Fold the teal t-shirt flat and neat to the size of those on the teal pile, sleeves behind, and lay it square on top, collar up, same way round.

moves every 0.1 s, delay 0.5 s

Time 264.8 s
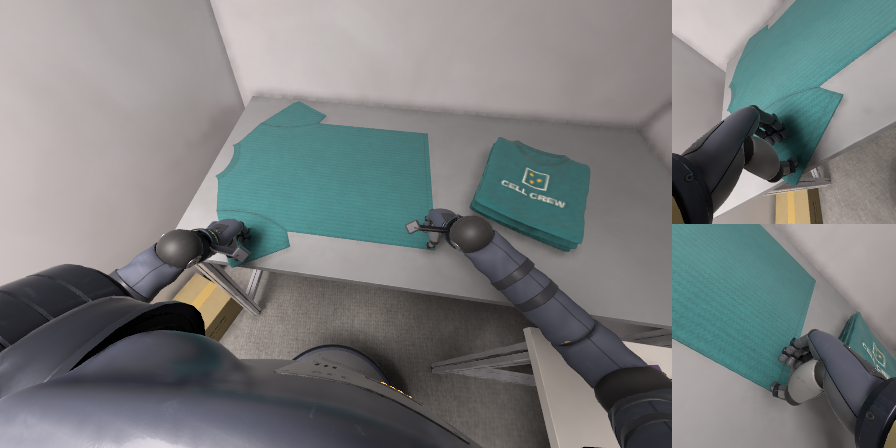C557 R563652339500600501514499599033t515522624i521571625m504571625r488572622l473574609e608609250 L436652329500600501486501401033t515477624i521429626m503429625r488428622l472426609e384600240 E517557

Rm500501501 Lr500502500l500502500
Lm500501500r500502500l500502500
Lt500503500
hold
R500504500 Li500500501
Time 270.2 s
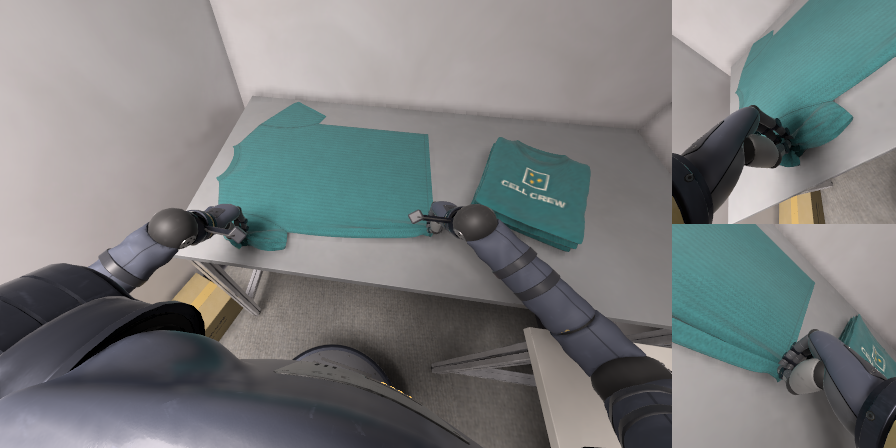C557 R564648343499600499513501599000t516549619i517561625m504555624r488553622l472555609e608607253 L437642334500600500486500401000t517449620i524440627m504448624r488452622l472450609e381598248 E517557

R501494507 L503483519
R501494507 L503484521
R501494507 L503485521
R502494508 L504487522500500499500
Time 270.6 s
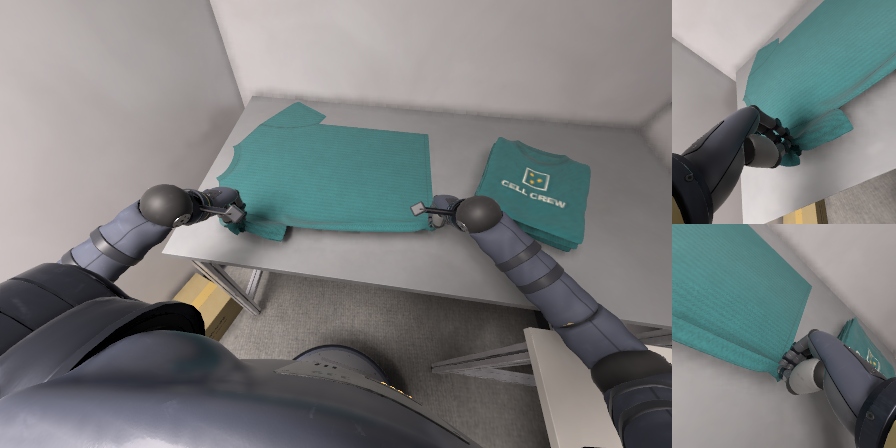C557 R564644345499600499513501599000t516549619i517561625m504555624r488553622l472555609e608606255 L437632339500600499486499401000t517449620i524440627m504448624r488452622l472450609e380596256 E517557

R502495508 L504488524
R501496508 L504489525
R501497509 L504491525
R502497509 L504493526
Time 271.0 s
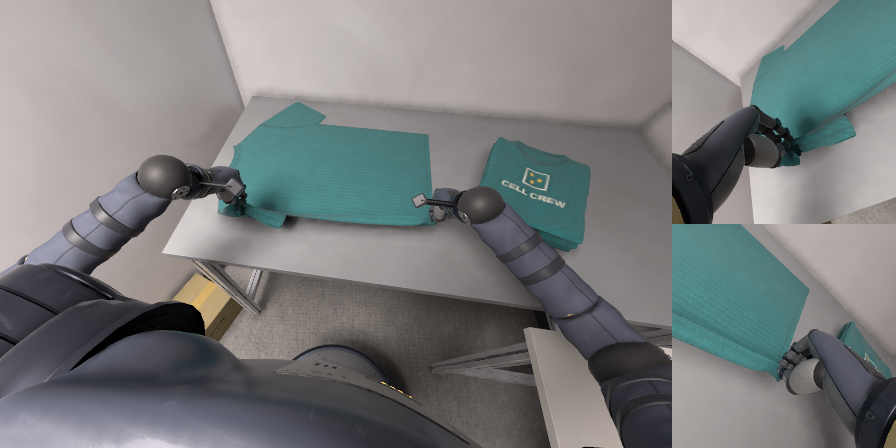C557 R564641348499600499513501599000t516549619i517561625m504555624r488553622l472555609e607605258 L438624348500600499486499401000t517449620i524440627m504448624r488452622l472450609e379593268 E517557

R502497509 L504495526
R501498509 L504496526
R501499509 L504498527
R502500510 L504499527
